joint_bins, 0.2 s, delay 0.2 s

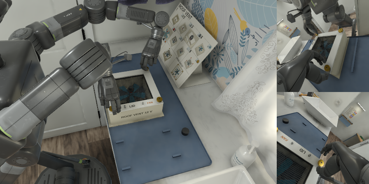R joints 123 -16 -119 93 119 -92 171, 333 46 127, 0 0 -100, 18 -98 0, 46, tips 15 16 124, 24 78 125, 7 77 125, -10 41 66, -21 39 60. L joints 99 39 -109 55 138 -95 -110, 506 286 129, 0 -1 -100, 54 84 0, 33, tips 15 -23 124, 24 -71 126, 7 -71 125, -10 -40 66, -22 -39 60. Torso joints 346. Base. Camera 354 -525 822, 9 67 -74, 99 -12 2

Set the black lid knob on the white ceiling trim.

102 148 143 117 79 112 91 123 128 128 128 128 128 128 128 128 128 128 128 128 128 128 128 136 146 123 152 126 164 175 87 128 128 128 128 128 128 128 128 128 128 128 128 128 128 128 127 128 128 128
